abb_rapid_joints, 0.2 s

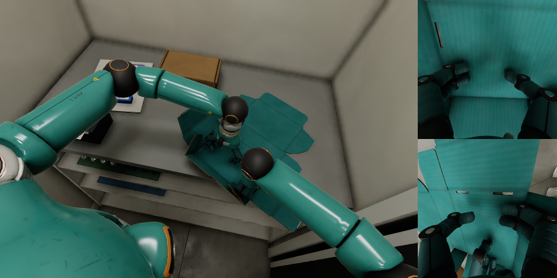R joints 95 46 -85 108 -113 74 87, 495 -69 25, 35 1 -94, -94 0 -35, 39, tips 0 -29 130, 12 28 130, -12 27 131. L joints 90 38 -76 85 -94 85 -25, 500 63 11, 0 1 -100, 0 -100 -1, 59, tips 0 38 137, 12 -38 139, -12 -37 139. Torso joints 472. Base. Camera 156 -113 667, 45 32 -83, 66 -75 7
T_ROB_R: MoveAbsJ [94.9,46.2,-84.9,107.7,-112.7,74.5,86.6], vmax, fine, tool0;
T_ROB_R: g_MoveTo 39.1;
T_ROB_R: Set_thumb [0.0,-29.0,129.8];
T_ROB_R: Set_index [11.5,27.9,130.4];
T_ROB_R: Set_middle [-11.5,26.7,130.6];
T_ROB_L: MoveAbsJ [90.5,38.0,-75.8,84.8,-93.8,84.5,-24.5], vmax, fine, tool0;
T_ROB_L: g_MoveTo 58.6;
T_ROB_L: Set_thumb [0.0,38.0,136.8];
T_ROB_L: Set_index [11.5,-37.8,138.7];
T_ROB_L: Set_middle [-11.5,-37.4,138.7];
Set_torso [471.5];
Set_base [0.0,0.0,0.0];

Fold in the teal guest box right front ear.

T_ROB_R: MoveAbsJ [96.5,48.4,-83.2,105.7,-109.5,74.7,82.2], vmax, fine, tool0;
T_ROB_R: g_MoveTo 39.6;
T_ROB_R: Set_thumb [0.0,-28.9,129.8];
T_ROB_R: Set_index [11.5,27.5,130.5];
T_ROB_R: Set_middle [-11.5,27.3,130.6];
T_ROB_L: MoveAbsJ [90.0,37.1,-76.9,83.7,-94.6,84.4,-24.6], vmax, fine, tool0;
T_ROB_L: g_MoveTo 64.0;
T_ROB_L: Set_thumb [0.0,44.3,140.2];
T_ROB_L: Set_index [11.5,-36.9,139.3];
T_ROB_L: Set_middle [-11.5,-37.8,139.4];
Set_torso [470.4];
Set_base [0.0,-0.2,0.0];
